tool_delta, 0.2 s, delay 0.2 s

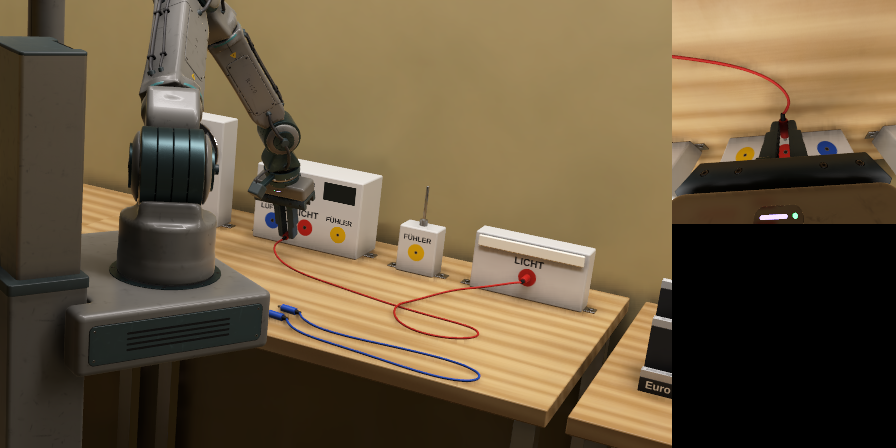R -37 629 2133, 14 94 31, -90 -1 43, 12. Base. Camera 684, 3 27 96, 100 -9 0

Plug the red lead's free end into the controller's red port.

R511500530500500500489 B500500500
